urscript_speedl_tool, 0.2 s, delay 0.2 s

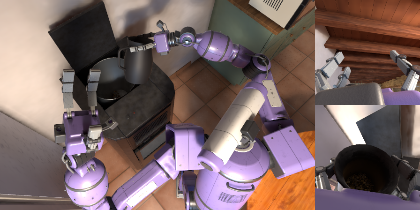R -122 831 680, -96 28 4, 21 59 78, 119. L -142 378 190, 36 -90 24, 34 -11 -93, 128. Camera 2143, -2 91 41, 100 2 0

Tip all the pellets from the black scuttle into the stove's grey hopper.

speedl(in_tool([-0.057, -0.017, 0.126, 0.25, 0.00, 0.67]), a=5) # right
rq_move(59) # right
speedl(in_tool([0.000, 0.000, 0.000, 0.00, 0.00, 0.00]), a=5) # left
rq_move(0) # left
